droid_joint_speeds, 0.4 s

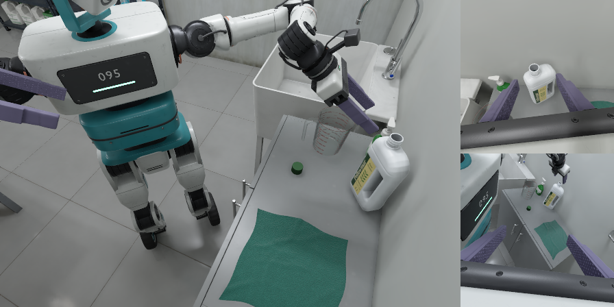R joints 77 49 -18 126 -57 88 -14, 293 -87 481, 10 81 -58, 96 7 28, 128. L joints 31 93 -13 126 -128 99 83, 423 553 337, 45 62 -64, 82 -56 3, 78. Torso joints 390. Camera 752 90 783, -60 19 -78, 35 94 -4

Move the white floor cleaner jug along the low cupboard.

[0.02, -0.01, -0.01, -0.01, 0.00, 0.01, 0.00, 0.00, 0.83, -0.72, -0.76, -0.43, -0.69, 0.60, -0.10, 0.41, -0.004]
